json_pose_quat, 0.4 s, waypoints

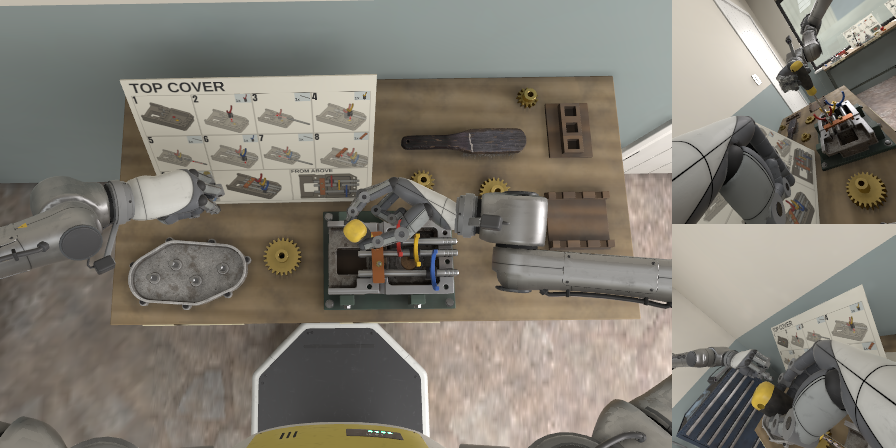R 405 -36 271, -50 84 -22, 87 49 -11, 23, tips 15 29 134, 25 68 135, 7 69 134, -11 47 60. L 459 209 195, 7 -33 -94, -31 89 -34, 0, tips 22 -48 87, 19 -51 134, 6 -47 80, -11 -43 72. Base. Camera 273 -6 1051, 18 1 -98, -1 -100 -1
{"right": {"position": [0.405, -0.036, 0.271], "rotation": [0.559, -0.426, -0.656, -0.276], "gripper": 0.023, "thumb": [0.015, 0.029, 0.134], "index": [0.025, 0.068, 0.135], "middle": [0.007, 0.069, 0.134], "ring": [-0.011, 0.047, 0.060]}, "left": {"position": [0.459, 0.209, 0.195], "rotation": [0.009, -0.159, 0.972, -0.171], "gripper": 0.000, "thumb": [0.022, -0.048, 0.087], "index": [0.019, -0.051, 0.134], "middle": [0.006, -0.047, 0.080], "ring": [-0.011, -0.043, 0.072]}, "base": [0.000, 0.000, 0.000]}

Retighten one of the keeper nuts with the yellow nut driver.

{"right": {"position": [0.407, -0.051, 0.273], "rotation": [0.566, -0.424, -0.632, -0.318], "gripper": 0.008, "thumb": [0.016, 0.070, 0.116], "index": [0.023, 0.049, 0.127], "middle": [0.006, 0.052, 0.126]}, "left": {"index": [0.019, -0.052, 0.135], "middle": [0.007, -0.047, 0.080], "ring": [-0.011, -0.043, 0.071]}}
